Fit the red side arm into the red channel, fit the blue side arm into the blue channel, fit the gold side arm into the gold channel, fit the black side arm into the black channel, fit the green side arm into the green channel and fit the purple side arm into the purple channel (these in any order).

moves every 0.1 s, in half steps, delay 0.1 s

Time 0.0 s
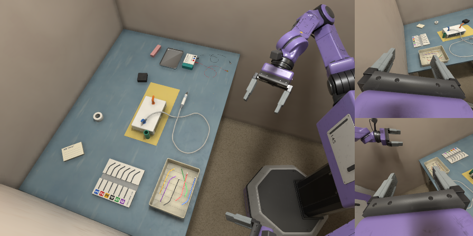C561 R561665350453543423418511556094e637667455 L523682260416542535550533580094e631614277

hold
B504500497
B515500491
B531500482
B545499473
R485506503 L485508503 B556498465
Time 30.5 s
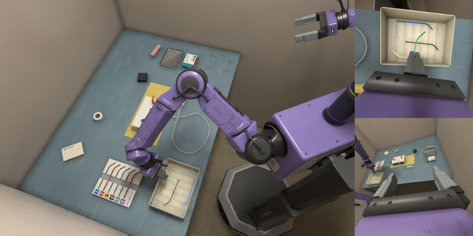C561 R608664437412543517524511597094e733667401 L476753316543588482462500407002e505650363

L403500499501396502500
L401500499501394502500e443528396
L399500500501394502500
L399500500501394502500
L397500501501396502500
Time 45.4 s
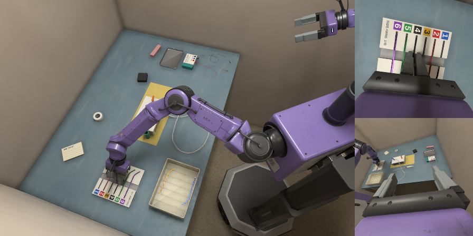C561 R608664436412544517524511597094e732667402 L423766315484588455405500533010e496669361

L590430498500502500500
L631444495
L658460496499504498500
L676480494
L680492493499504498500e591428529
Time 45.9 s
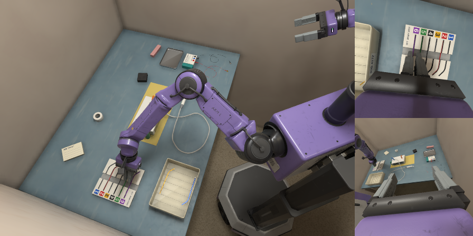C561 R608664437412544517524511596094e732666402 L440754315483588456406499534010e508653368

L669498494e584442521
L649502493497502499500e570454516
L607514494e540474507
L567528496e509496503
L531546499e482516502
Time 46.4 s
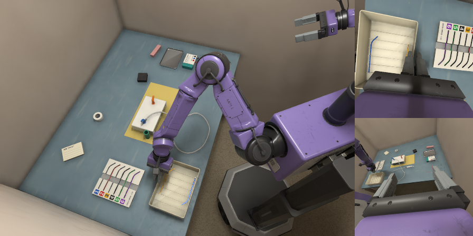C561 R608664437412544517524511596094e732667402 L471753313482588455407499536010e523640372

L512556499e465532502
L503556501e462534501
L502546499e468530499
L500528500e480520499
Le491508497
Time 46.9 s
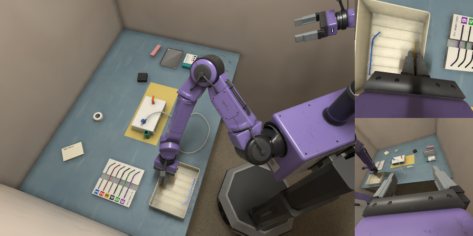C561 R608664436412544517524511597094e732667402 L475763313483587455407500536010e518645372

L500504500
L500502500
hold
hold
L500510500
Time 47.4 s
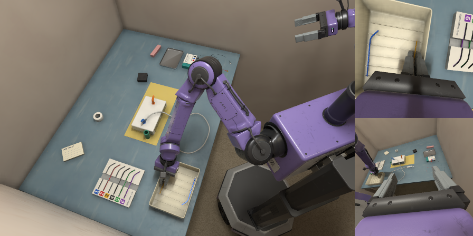C561 R608664436412544517524511596094e732667402 L475764313483588455407500536010e517646372

L498518501
L497524499
L497522499
L500516500
L502510499
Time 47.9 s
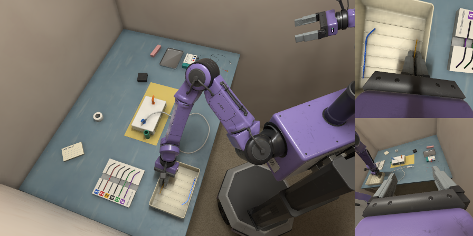C561 R608664436412544517524511597094e732667402 L475768313483588455407500536010e515649372

L500506500
hold
hold
hold
hold
L500500500500500500490
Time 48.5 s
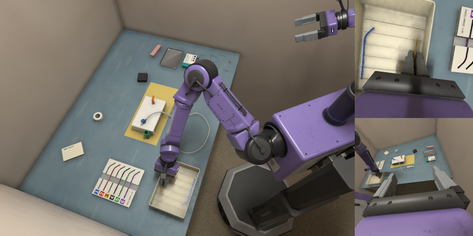C561 R608664436412544517524511597094e732667402 L475769313483588455407500536010e514650372

hold
hold
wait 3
L500488500
L501476502
L500456500
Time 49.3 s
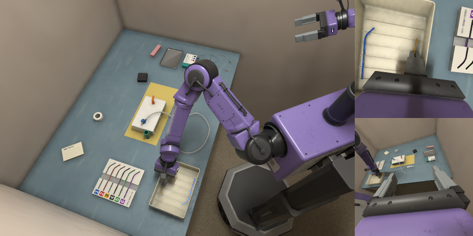C561 R608664436412544517524511596094e732667402 L475768313483588455407500536002e514650372

L502440499e539460501
L499428498e547456502
L490424499e550458503
L465432502e533474502
L432444502e508494502
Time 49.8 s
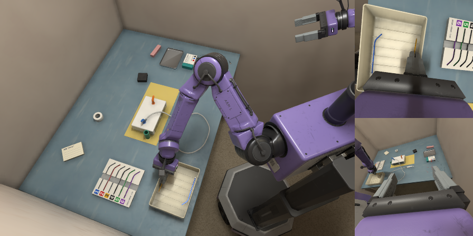C561 R608664436412543517524511597094e732667402 L474756313482588455407500536002e521642371

L391466503500498500500e473522499
L359482505500496500500e443544494
L336494506e423560486
L327498507e414570475
L326506505500498500500e409578464
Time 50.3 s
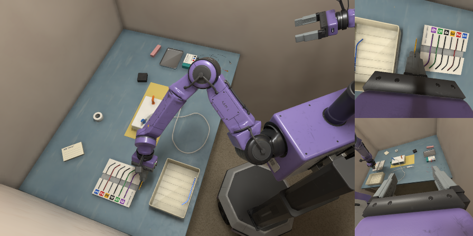C561 R608664436412543517524511597094e733667401 L451750314484588455406501534002e516646371

L330516505e408588455
L349532504499498503500
L372550503
L413564503
L451568502
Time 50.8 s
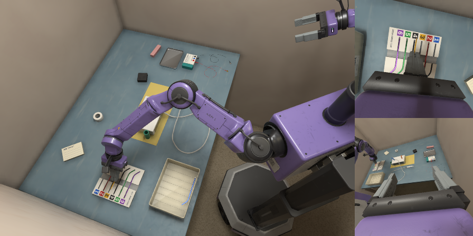C561 R608664436412543517524511597094e733667401 L420755315485587454405501533002e499663363

L479562502
L494548502
L500530500
hold
hold
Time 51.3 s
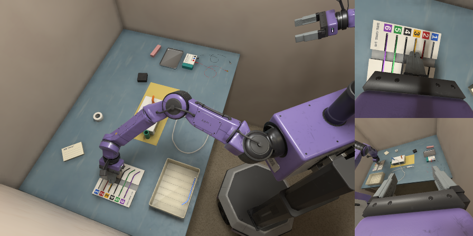C561 R608664436412544517524511596094e732667402 L416766315484587454406500533002e494673359

L500502500502498499500
hold
L500500500
L500500500500500500500
L500502500
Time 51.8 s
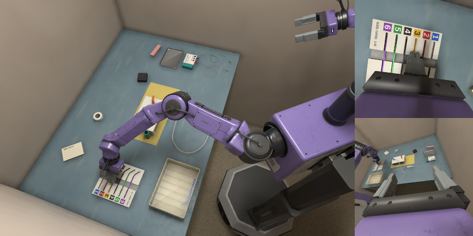C561 R608664436412544517524511597094e732667402 L416766315485588455405500532002e494674358

L500504500
L500508500
L500508500
L500510500
L500508500
L500508500
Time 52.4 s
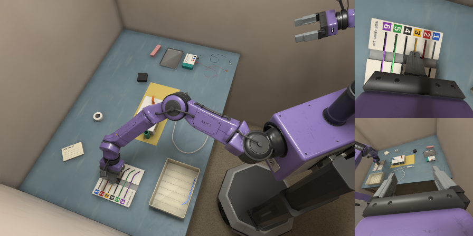C561 R608664436412544517524511597094e732667402 L416767315485588454405500532002e494675358

L500506500
L500506500
hold
hold
hold
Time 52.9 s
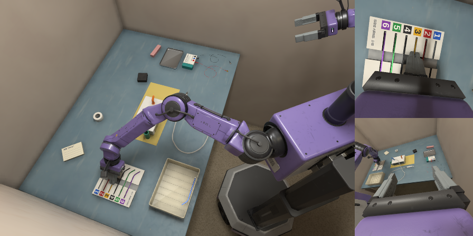C561 R608664436412544517524511597094e732667402 L416769315484588455405500532002e493676358

L500500500500500500510
L500500500500500500508
hold
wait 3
L500488500
L502476499
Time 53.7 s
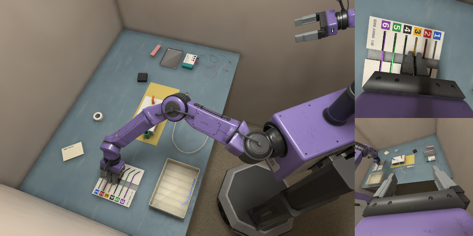C561 R608664436412544517524511597094e732667402 L416769315484588455405500532010e493676358

L502456499
L504440499500496500500
L514430496502488499500e513456508
L522430490504478499500
L538446485508464497500
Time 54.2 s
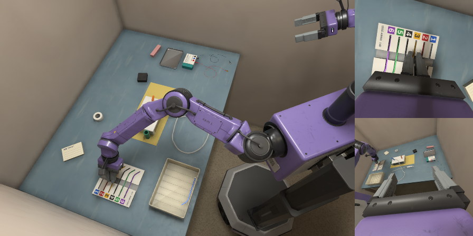C561 R608664436412544517524511597094e732667402 L417759315486588455404500530010e495670359

L552464480511450498500
L571482472515432497500
L583492466516420499500
L597500465520408501500e498470479
L603502463519402504500
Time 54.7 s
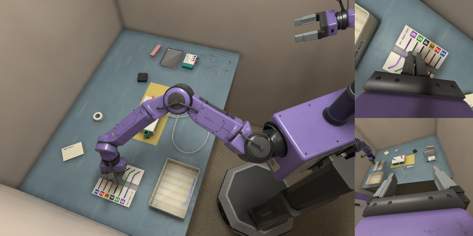C561 R608664436412544517524511597094e732667402 L429753310503592460400499490010e496662358

L607502465522400507500
L605502466520398508500
L606504468518398512500
L605504471516398513500e512454478
L604504472514398517500e515454483
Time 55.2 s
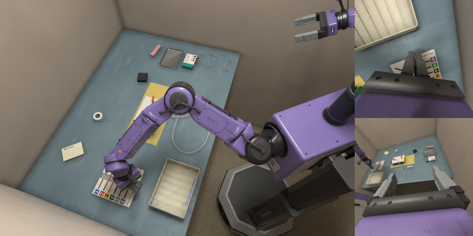C561 R608664436412544517524511597094e732667402 L449754304517597481429499430010e497654353

L602502473512398518500e518456483
L599502473509398521500e520456487
L599502473506398520500
L595502473502402521500
L590502476501406519500
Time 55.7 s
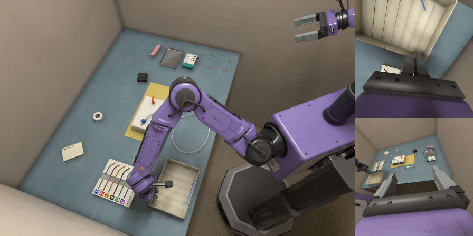C561 R608664436412544517524511597094e732667402 L469754298510599499491500400010e500645350

L579502479497416517500
L567504482497428514500
L552514485495442511500e504490492
L538526489496458508500e494502487
L523542492496472505500e481514482
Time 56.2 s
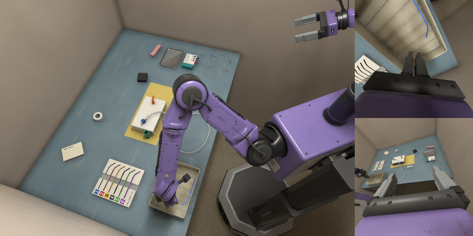C561 R608664436412543517524511597094e732667402 L483755294499600500543500410010e504638347

L514554496e472520473
L506552498e471524471
L503544498
L502526499
L500514500
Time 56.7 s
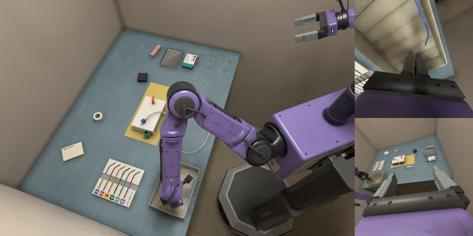C561 R608664436412544517524511597094e732667402 L486765294498600498551500414010e499641342

hold
hold
hold
L508502497
L517504493
L529508490
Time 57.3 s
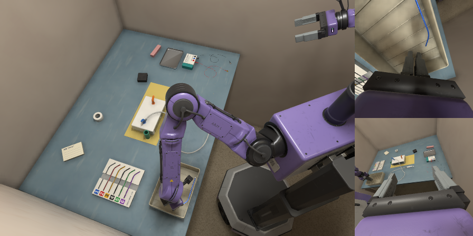C561 R608664436412544517524511597094e732667402 L486766294498600498551500414010e498642341

L537512487
L539514486
L537514487
L525512491
L516512494
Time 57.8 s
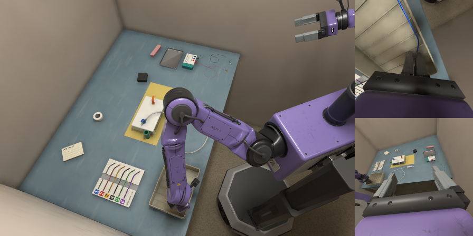C561 R608664436412544517524511597094e732667402 L493768291498600499551500414010e497642338

L506512498
L503510501
hold
L500504500
hold
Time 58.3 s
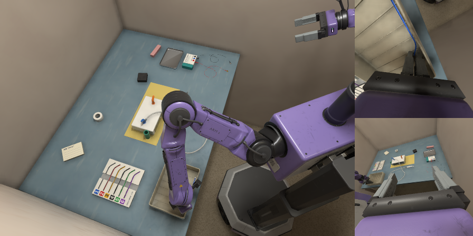C561 R608664436412544517524511597094e732667402 L494770291498600498551500414010e496644336

hold
L500500500500500500490
hold
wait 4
L498498501
L496494501
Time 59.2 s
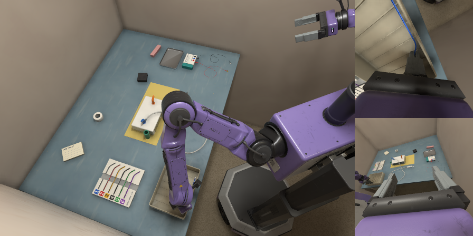C561 R608664436412544517524511596094e732667402 L494770291498600498551500414002e496644336

L491494504
L486494504
L481498508
L480500506
L483504507
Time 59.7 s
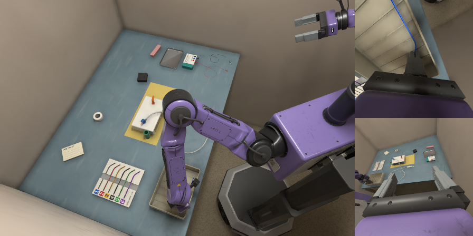C561 R608664436412544517524511597094e732667402 L492769292498600498551500414002e496643337

L488506503
hold
hold
hold
hold
L500500500500500500510
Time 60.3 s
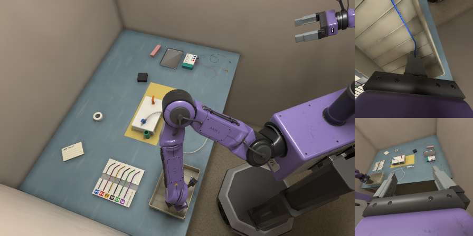C561 R608664436412544517524511597094e732667402 L490770292498600498551500414002e496644337

L500500500500500500508
hold
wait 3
L500494500
L501488502
L502480503502496499500
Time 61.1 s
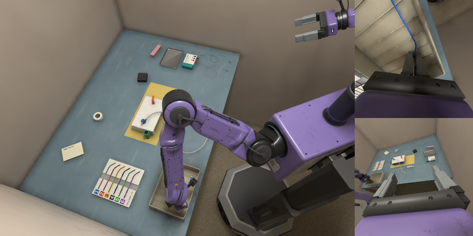C561 R608664436412544517524511597094e732667402 L490770292498600498551500414010e496644337

L507476510506490494500
L518480524513472484500
L530486542522452471500e502502511
L541490559533434463500e493508493
L547492567541424461500
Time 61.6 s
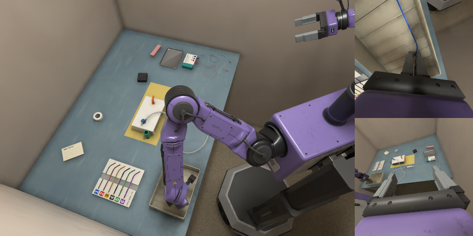C561 R608664436412543517524511596094e732667402 L492766295504600504561501420010e498642339

L547492567547420462500
L542494563547426469500
L532496548538444477500
L520500530526464488500
L510504515513482494500
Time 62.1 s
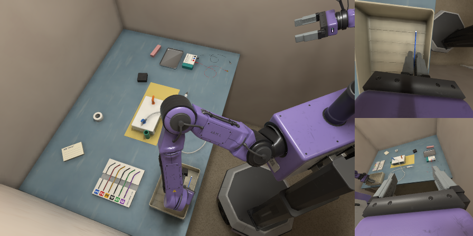C561 R608664436412543517524511597094e732667402 L500765308516591537591500459010e495643330

L504506507
hold
hold
hold
hold
